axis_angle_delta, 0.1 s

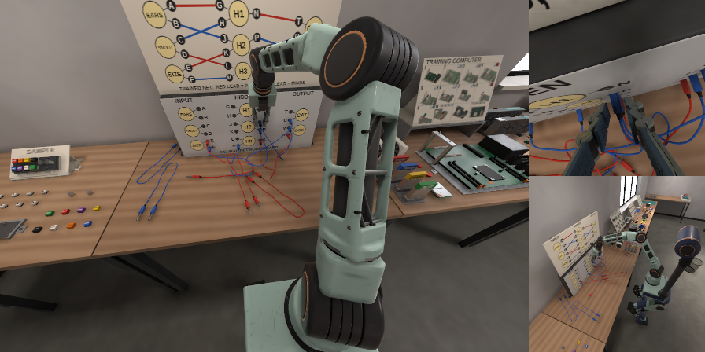R 691 54 188, 39 1 -92, 0 -100 -1, 26. Base. Head -7 47. Camera -1 125 593, 67 -9 -73, -13 -99 0

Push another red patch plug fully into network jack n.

position: -0.5 0.0 0.5
base: 0.0 0.0 0.0
head: 0.0 -0.1
